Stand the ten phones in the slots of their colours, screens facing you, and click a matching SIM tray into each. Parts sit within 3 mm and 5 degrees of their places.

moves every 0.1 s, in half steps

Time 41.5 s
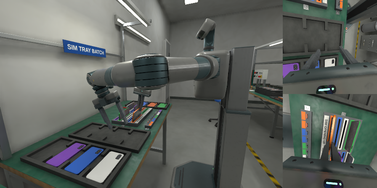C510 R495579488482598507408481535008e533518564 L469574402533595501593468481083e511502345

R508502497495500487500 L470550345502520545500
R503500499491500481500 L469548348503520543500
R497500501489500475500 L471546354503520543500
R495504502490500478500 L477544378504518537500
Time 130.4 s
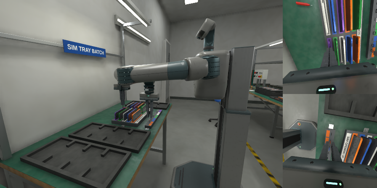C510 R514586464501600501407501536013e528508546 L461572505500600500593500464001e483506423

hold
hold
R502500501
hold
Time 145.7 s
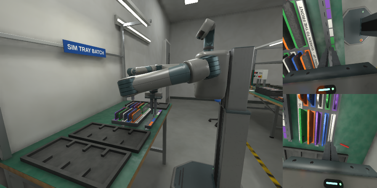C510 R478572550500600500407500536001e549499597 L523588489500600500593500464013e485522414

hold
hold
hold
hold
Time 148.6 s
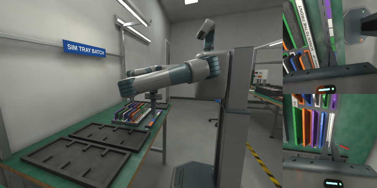C510 R476578550500600500407500536013e548501595 L523589489500600500593500464001e485522414

R498522499 L454396510
L418408518
R505502498 L386432526
R504482500 L362454531
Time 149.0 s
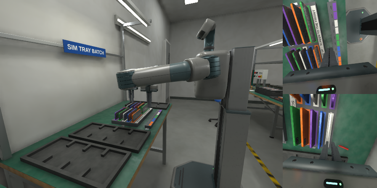C510 R475579550500600500407500536013e547502594 L513573492500600500593500464001e483511413

R524464506 L352472533e498472499
R555452518 L352486533e498476510
R596454529 L355492532e498486519
R625470540 L357498533e498492530
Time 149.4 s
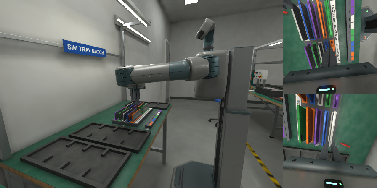C510 R481574552500600500407500536013e552499600 L489570497502600500593498464001e483507413

R639482546 L373504529
R645490549 L400512524
R647492548498500499540 L434514515
R648492546499500497540 L466512507
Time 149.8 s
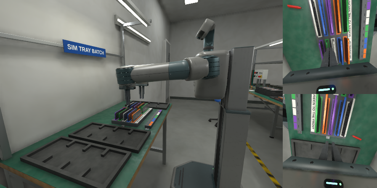C510 R503571560499600500407499536028e568497615 L471571501501600500593499464001e483507417

R648492546501500498540
R644494544501500498527
R629494539
R604496533
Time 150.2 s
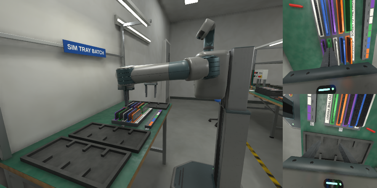C510 R526571567499600500407499536080e586497627 L469572502500600500593500464001e483507417

R574496522
Re531496514
hold
hold
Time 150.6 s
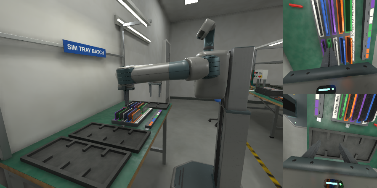C510 R535570570499600500407499536080e594497630 L469572502500600500593500464001e483507418

R503498499
hold
hold
hold
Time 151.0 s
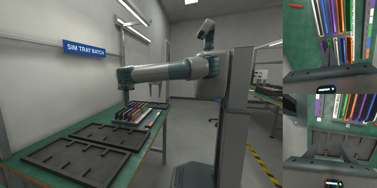C510 R535570570500600500407500536080e594496630 L469572502500600500593500464001e483507418

L502496496
hold
hold
hold
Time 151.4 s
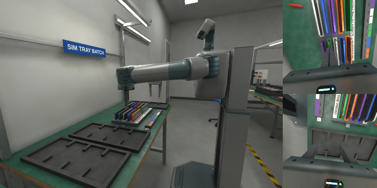C510 R535570570500600500407500536080e594496630 L469572502500600500593500464001e483507417

hold
L502502496
L500506496
L499508493
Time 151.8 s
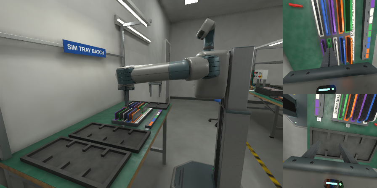C510 R535570570500600500407500536080e594496630 L469572501500600500593500464001e483507417

L500510491
L501510494
L502512496
L503512499
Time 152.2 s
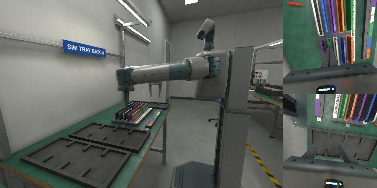C510 R535570570500600500407500536080e594496630 L469574501500600500593500464001e483509416

L501514498
L501514498
L501512498
L503508499
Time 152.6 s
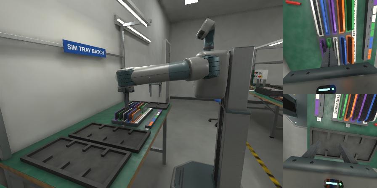C510 R535570570500600500407500536080e594496630 L469576501500600500593500464001e483510417

hold
hold
L501500498
hold
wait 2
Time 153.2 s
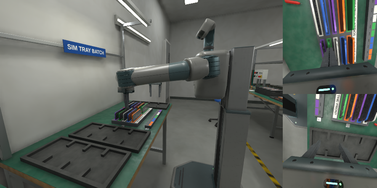C510 R535570570500600500407500536080e594496630 L469577501500600500593500464001e483510417

L503498499500500500512
hold
hold
hold
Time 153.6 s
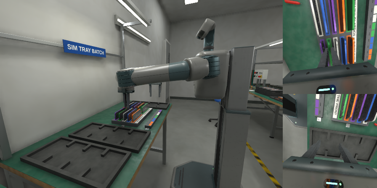C510 R535570570500600500407500536080e594496630 L469577501500600500593500464013e483510417

L498498499
L485500504
L474504508
L479514508
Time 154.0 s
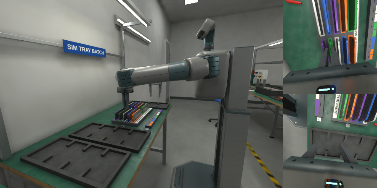C510 R535570570500600500407500536080e594496630 L467578502500600500593500464013e483511418

L492522503
L501520498
L506508496
L504492495
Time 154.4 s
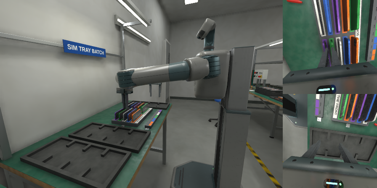C510 R535570570500600500407500536080e594496630 L466579502500600500593500464013e483511419

L506472492
L514458463
L526450426
L540462391e507478390
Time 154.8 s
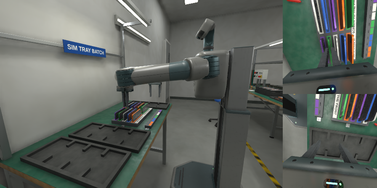C510 R535570570500600500407500536080e594496630 L468574498500600500593500464013e483509414

L547476370
L549486360
L550492356498500499540
L551494354498500499540
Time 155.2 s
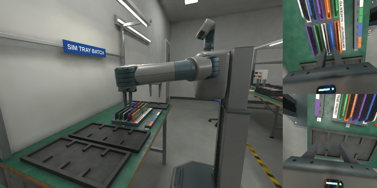C510 R535570570500600500407500536080e594497630 L475571474499600500593501464043e486507393

L553494355498500499540
L551494359499498497527
L548492366
L540494389
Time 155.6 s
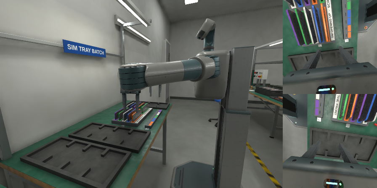C510 R535570570500600500407500536080e594497630 L483570452499600500594501465080e494507371

L533496414
L521498448
L511498474
hold
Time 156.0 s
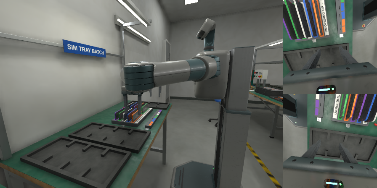C510 R535570570500600500407500536080e594497630 L486570444500600500594500465080e500506360

hold
L503498499
hold
hold
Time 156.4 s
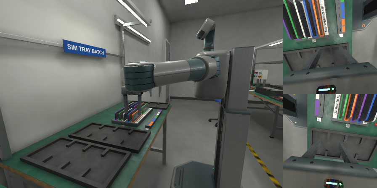C510 R535570570500600500407500536080e594497630 L486570444500600500594500465080e500506360

hold
hold
hold
hold
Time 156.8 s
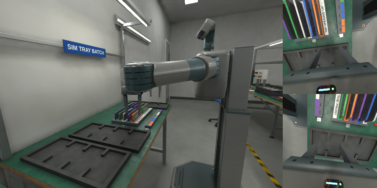C510 R535570570500600500407500536080e594497630 L486570444500600500594500465080e500506360

hold
hold
hold
hold
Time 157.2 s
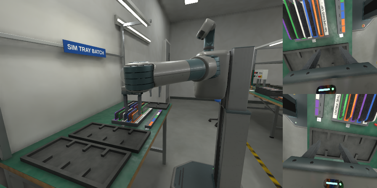C510 R535570570500600500407500536080e594497630 L486570444500600500594500465080e500506360

hold
hold
hold
hold
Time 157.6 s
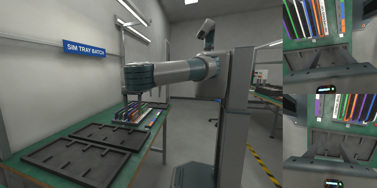C510 R535570570500600500407500536080e594497630 L486570444500600500594500465080e500506360

hold
hold
hold
hold
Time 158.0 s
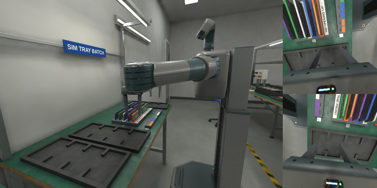C510 R535570570500600500407500536080e594497630 L486570444500600500594500465080e500506360

hold
hold
hold
hold
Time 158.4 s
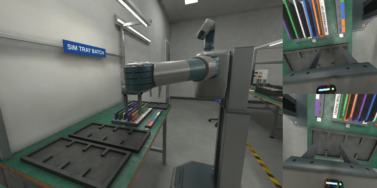C510 R535570570500600500407500536080e594497630 L486570444500600500594500465080e500506360

done
